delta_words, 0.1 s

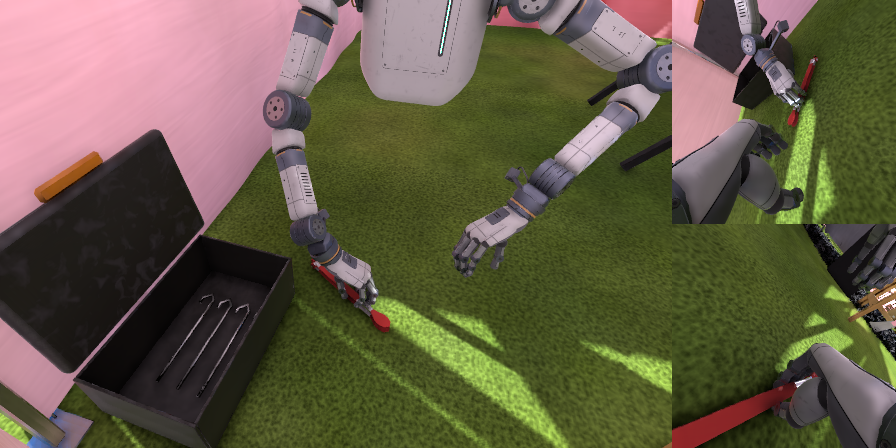R 49 745 573, -2 99 -10, 99 1 -10, 16, tips 12 28 124, 22 53 125, 5 65 123, -10 86 122, -28 58 109. L 310 603 544, 2 97 -26, 100 1 9, 57, tips 15 -10 124, 21 -83 125, 4 -83 126, -12 -83 122, -28 -85 109. Camera 760, 1 67 74, 100 -1 0

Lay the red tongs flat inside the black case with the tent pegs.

R right 1 up 3 near 9 tipnear 1 cw 1 close 15t510517495i499496499m499502502r496498499l500500500 L right 0 close 1t500500500i500500500m500500500r500500500l500500500
